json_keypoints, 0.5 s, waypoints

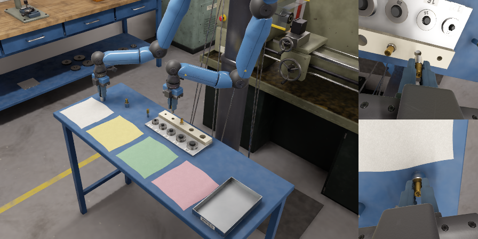R 462 -509 40, 0 -1 -100, 0 -100 1, 14. L 361 -70 110, 0 0 -100, 1 -100 0, 13. Base. Camera 1488 921 1141, -62 -52 -59, -66 75 3
{"right": {"points": [461.5, -508.2, 160.2, 461.5, -492.0, 40.1, 461.7, -525.6, 40.3]}, "left": {"points": [360.8, -70.1, 229.9, 361.0, -86.7, 109.9, 360.7, -54.0, 109.8]}, "base": [0.0, 0.0, 0.000]}

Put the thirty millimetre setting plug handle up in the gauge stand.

{"right": {"points": [461.2, -509.0, 159.7, 461.3, -499.2, 39.7, 461.3, -519.2, 39.7]}, "left": {"points": [357.7, -70.5, 220.9, 358.7, -80.5, 100.9, 358.7, -60.5, 100.9]}, "base": [0.8, 0.1, 0.001]}
